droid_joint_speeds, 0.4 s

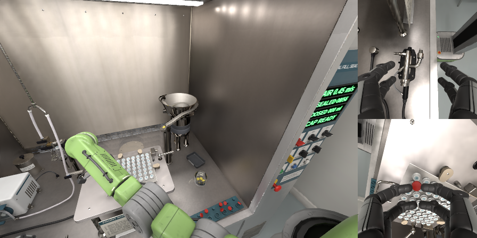R joints -34 51 28 31 42 -141 56, 607 96 268, 10 -19 -98, 88 47 0, 14, tips 18 -16 130, 18 14 131, -18 10 128, -18 -8 128. L joints 41 11 70 10 81 -144 20, 465 412 156, -1 -50 -87, -100 1 0, 94, tips 19 55 146, 18 -55 147, -18 -55 146, -18 55 146. Torso joints 750. Base. Head -21 31. Camera 118 -30 841, 80 -31 -52, -36 -93 0

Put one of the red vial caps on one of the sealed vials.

[0.00, 0.00, 0.00, 0.00, 0.00, 0.00, 0.01, 1.00, 0.000, 0.000, 0.000, 0.000, 0.000, 0.000, 0.000, 0.000, 0.000, 0.000, 0.000, 0.000, 0.00, 0.00, 0.01, 0.00, 0.00, 0.00, 0.00, 0.25, 0.000, 0.000, 0.000, 0.000, 0.000, 0.000, 0.000, 0.000, 0.000, 0.000, 0.000, 0.000, 0.000, 0.000, 0.000, 0.000, 0.00, 0.00]
